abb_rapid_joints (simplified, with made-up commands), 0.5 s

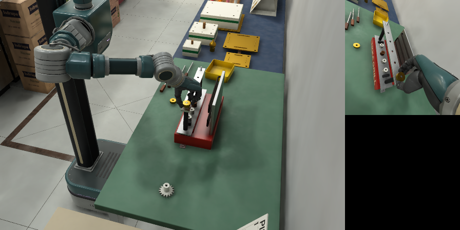R joints 131 63 -134 101 -58 45 152, 540 -229 198, 2 0 -100, 63 78 1, 26, tips 15 25 124, 24 66 126, 6 66 125, -10 40 66, -21 39 59. Torso joints 643. Base. Camera 733 -1131 918, -20 74 -65, 96 27 1
MoveAbsJ [130.6,62.5,-134.1,101.5,-57.8,45.3,151.6], v10, fine, tool0;
g_MoveTo 26.0;
Set_thumb [15.5,25.2,124.2];
Set_index [23.7,65.9,125.9];
Set_middle [6.0,66.5,125.2];
Set_ring [-9.8,40.5,66.2];
Set_little [-21.2,39.3,59.5];
Set_torso [643.1];
Set_base [0.0,0.0,0.0];

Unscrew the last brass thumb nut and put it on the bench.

MoveAbsJ [115.8,57.3,-119.0,85.1,-41.6,69.0,108.4], v150, fine, tool0;
g_MoveTo 6.8;
Set_thumb [16.8,42.3,119.3];
Set_index [22.0,53.7,121.7];
Set_middle [5.8,57.1,121.6];
Set_ring [-9.8,40.4,63.2];
Set_little [-21.2,39.3,57.5];
